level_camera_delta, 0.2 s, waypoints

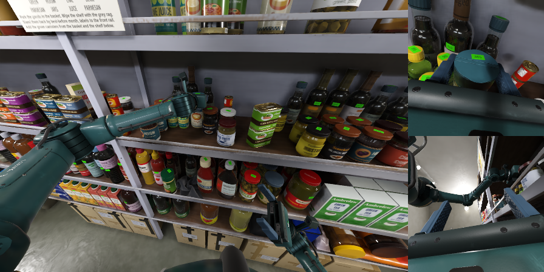R 172 393 215, -62 -75 23, 34 1 94, 100. L -29 208 598, 18 21 96, 98 -2 -18, 70. Base. Head 10 35. Camera 1439, 0 57 82, 100 0 0

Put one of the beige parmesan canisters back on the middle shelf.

R500499499500502500500 L500499499500501500510 B500500500 E498502
